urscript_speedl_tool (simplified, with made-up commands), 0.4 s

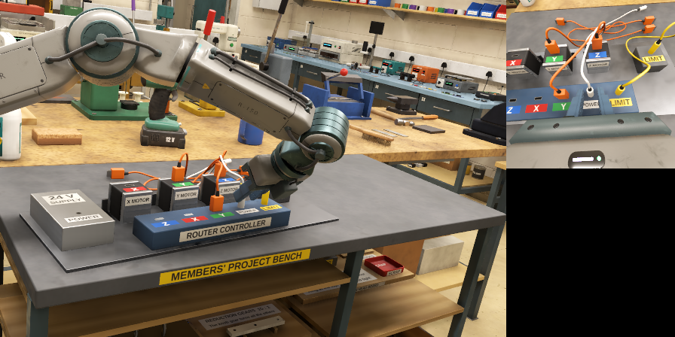R 37 327 943, -45 70 55, 78 0 63, 24. Base. Camera 398, 4 28 96, 99 -15 0

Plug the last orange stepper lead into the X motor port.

speedl(in_tool([0.134, 0.063, -0.104, -0.17, -0.17, -0.43]), a=5)
rq_move(198)
set_base([0.000, 0.000, 0.000])
